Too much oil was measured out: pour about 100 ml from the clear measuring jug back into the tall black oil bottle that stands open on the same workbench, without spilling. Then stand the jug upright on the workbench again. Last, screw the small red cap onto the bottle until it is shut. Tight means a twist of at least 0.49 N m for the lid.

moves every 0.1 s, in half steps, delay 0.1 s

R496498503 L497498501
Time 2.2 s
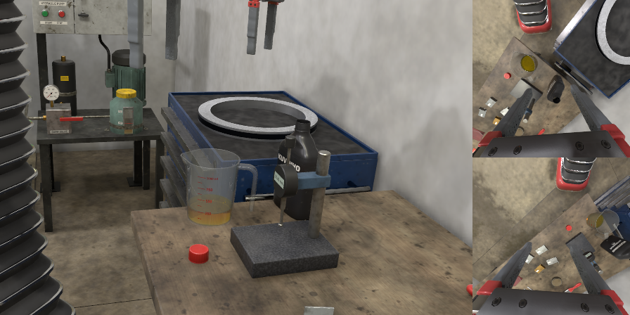C521 R472543455500600500545500589080e425481471 L517552550500600500545500589080e483490585

R497502501 L497502501
R497516501e506514501 L497514501e503516495
R497532501e506532501 L499532502e502534496
R498548504e506548501 L499550502e502550496
R499558502e504556500 L499560502e502556496
R499554502e506550501 L497554501e501552498
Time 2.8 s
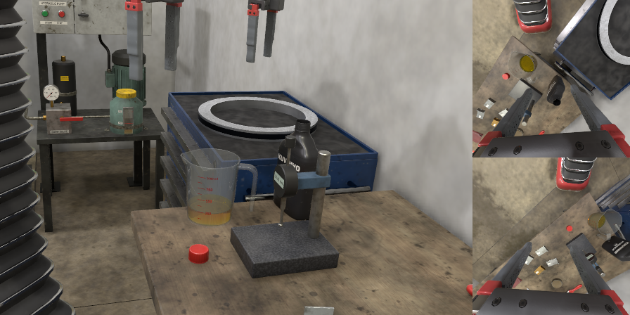C521 R472549455500600500545500589080e426487471 L517558550500600500545500589080e483496585

R497546501e504544500 L496546503e502546496
R495538502e504538500 L496538503e502538496
R495538502e504540500 L496538503e503540495
R496532503e506536501 L496532503e502538496
R499518502 L498518504e505524496
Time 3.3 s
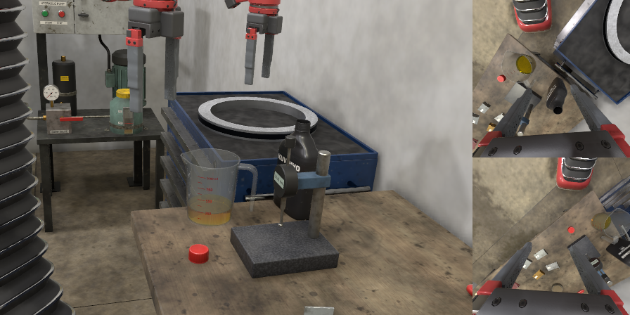C521 R472560455500600500545500589080e425498471 L517570550500600500545500589080e483507585

R499504502 L499504502
hold
hold
hold
hold
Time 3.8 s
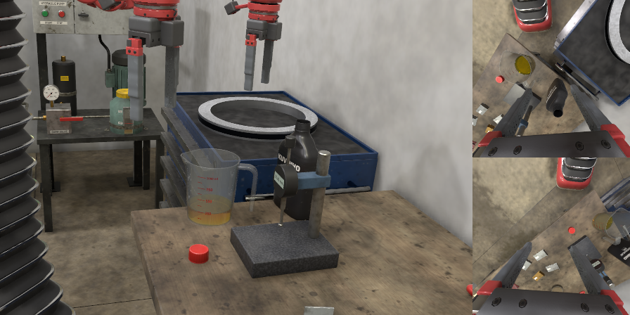C521 R472563455500600500545500589080e426501471 L517572550500600500545500589080e483510585

L503488481491504500460
L509474457479508500460
Re506500501 L517458432466514500460e523488499
Re506498501 L522448414456518501461e529478502
L526440401448522499500e533482497
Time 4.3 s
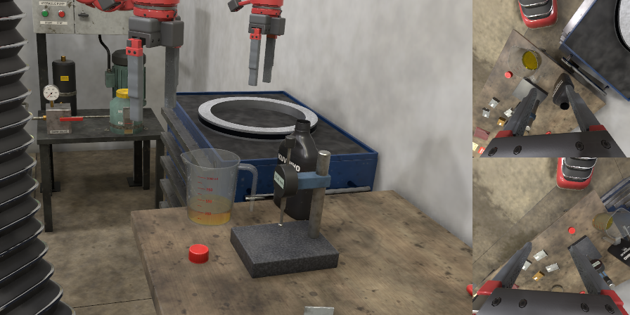C521 R472563455500600500545500589080e426501471 L518568543499599489549510587053e485510585

L528436390442524498500
L529438388441526495500
L524446392439526494500
L519454401440526493500
L510468414441528491500
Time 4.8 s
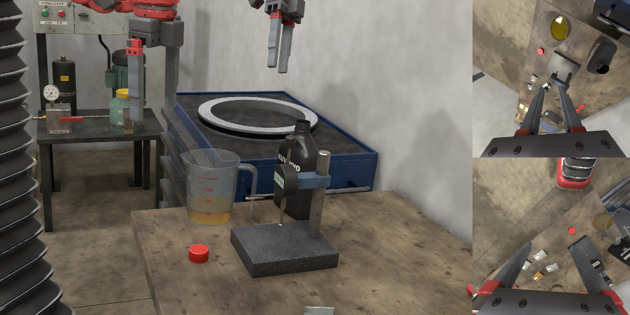C521 R472563455500600500545500589080e426502471 L525555518494586449565542564028e492508584

L500496436446534487500
L489532462455540482500
L482576504473540474500
L480610541492538468500
L480630566505536462500
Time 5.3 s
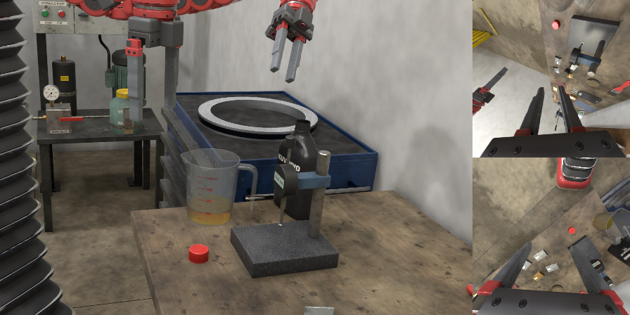C521 R472563454500600500545500589080e426502471 L525557505483563424582551524028e496525584

L481632576511534463500
L483632577514534462500
L485628578514532462500
L488614573513530464500
L490598565513526468500
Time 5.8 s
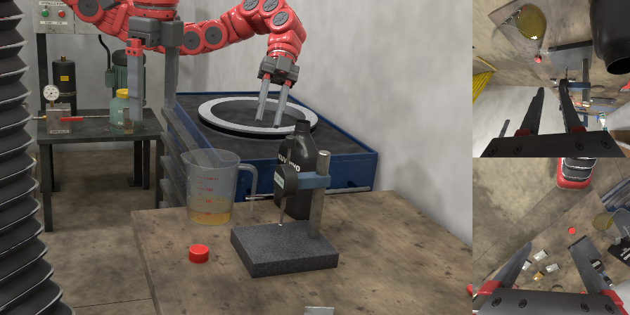C521 R472563455500600500545500589080e426502471 L522588521484572433597522501028e491552590

L491574550511522476500
L493552537508516481500
L495532522
hold
hold
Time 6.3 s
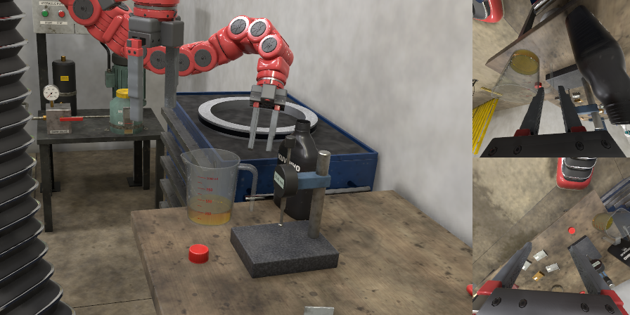C521 R472563455500600500545500589080e426502471 L520605532489579440599504487028e485565593

hold
L497496501
hold
L496496503
L496494503
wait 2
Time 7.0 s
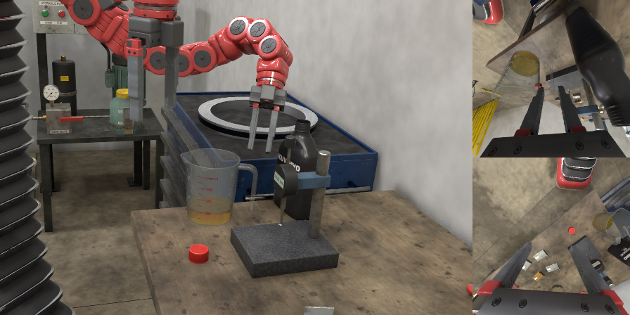C521 R472563455500600500545500589080e426502471 L520605533489580441599504487028e485565593

L497496501
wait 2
L496512491
L492530477
L488556455
L487574441
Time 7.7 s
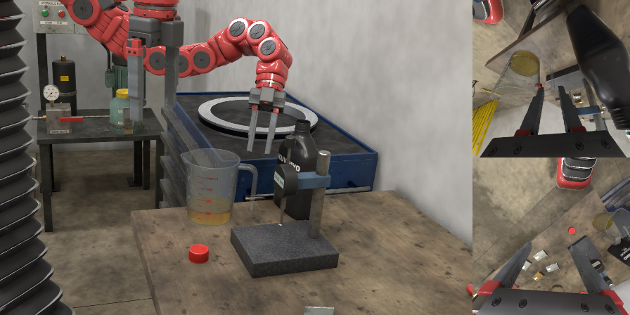C521 R472563455500600500545500589080e426502471 L519607531488580441599504486028e484566592

L487576441
L489564453
L493546467
L496534478
L499520486
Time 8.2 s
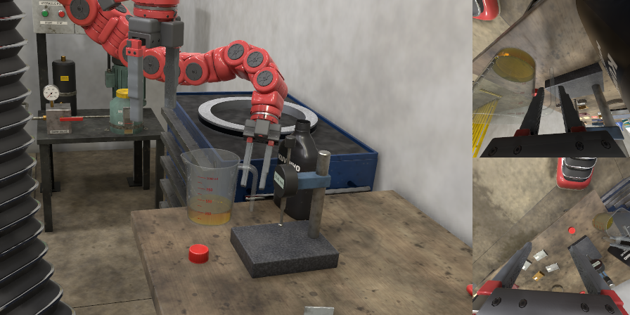C521 R472563454500600500545500589080e426502471 L517622519488580441599505486028e482572583

L498512492
hold
hold
L499498502
L499498502500500500472
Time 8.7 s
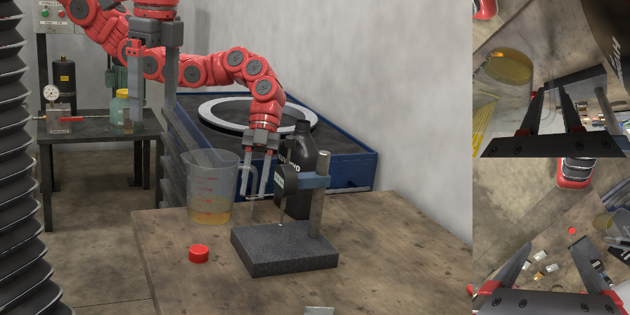C521 R472563454500600500545500589080e426502471 L517626516488580441599504486028e481573581

hold
hold
hold
hold
hold
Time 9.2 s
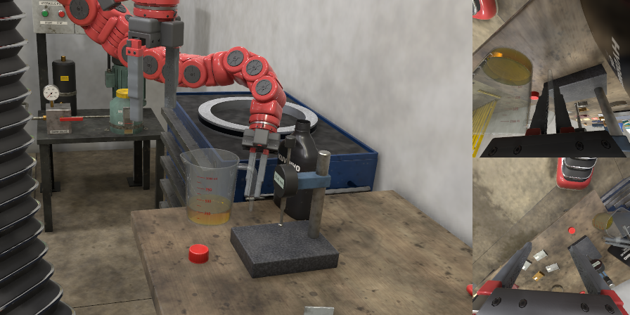C521 R472563455500600500545500589080e426502471 L517626517489580441599504486010e481572581

L497492501
L497484501
L497470501500500500500
L499458502
L499440502
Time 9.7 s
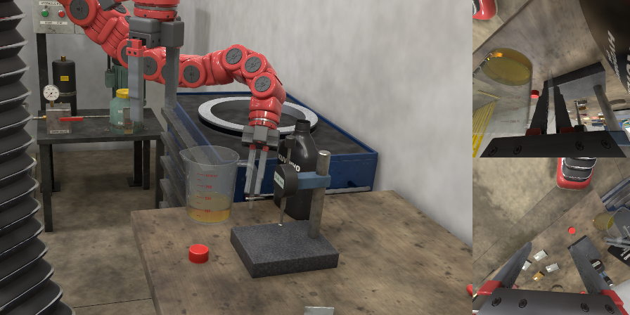C521 R472563454500600500545500589080e426502471 L517623516489580441599503486010e481572581

L499428502
L497428501
L499442502
L497460501
hold
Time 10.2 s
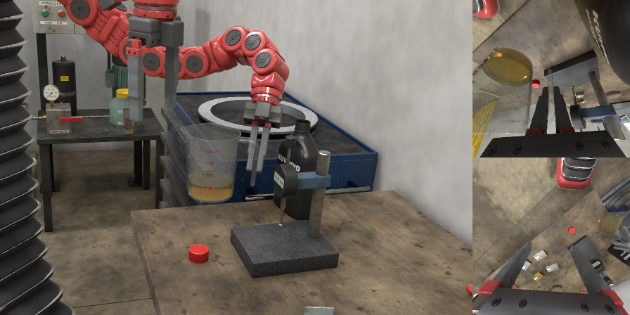C521 R472563454500600500545500589080e426502471 L517610517489580441599503486010e482566581

hold
hold
L506480501500498500500
L517462498499496497500
L528438495498494495500
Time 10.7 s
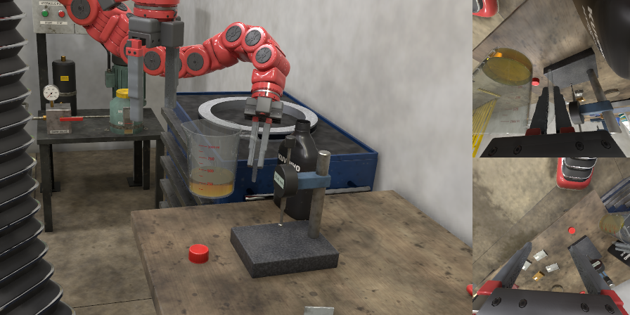C521 R472563455500600500545500589080e426502471 L518607516490580441599502487010e483565581

L535426494498492492500
L544410494499488488500
L552398496499486486500
L558390497500486484500
L562392504500486484500
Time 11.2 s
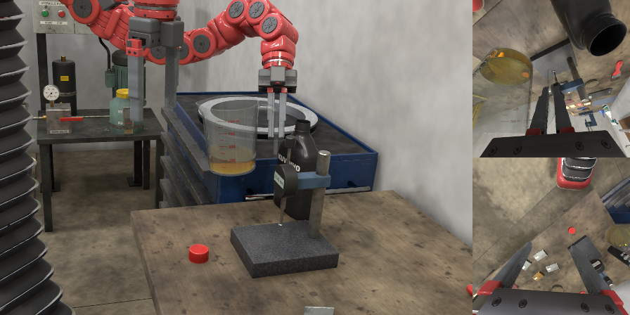C521 R472563454500600500545500589080e426502471 L528588515503580440600493495010e486554580

L564392507499486481500
L565394515499486481500
L566396520500486479500
L568398525502484480500
L571406532502484479500
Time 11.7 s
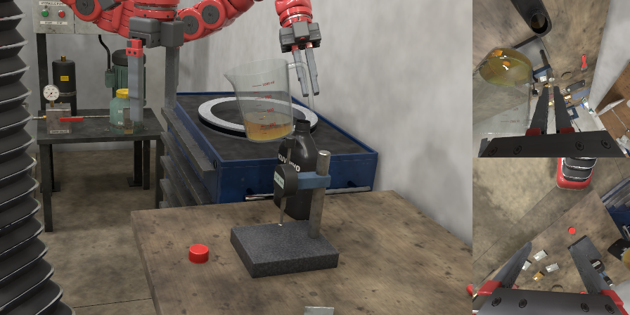C521 R472563455500600500545500589080e426502471 L544564517523578441597476506010e490536579

L578408537502484476500
L583418547504482472500
L587426558505482469500
L586452567506484467500
L587476574507486465500
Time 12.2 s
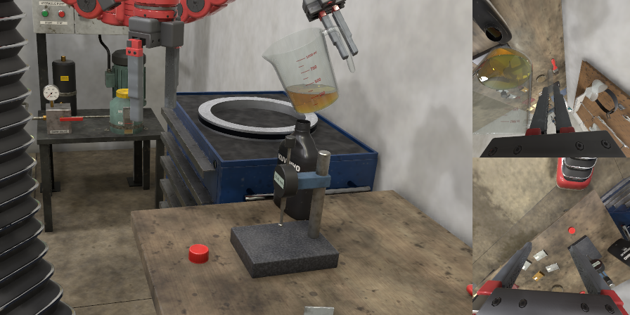C521 R472563455500600500545500589080e426502471 L564546527547572448588455517010e492522580

L582512579507486465500
L576536578509488466500
L557556567509492471500
L541556554507496474500
L525554538505498482500
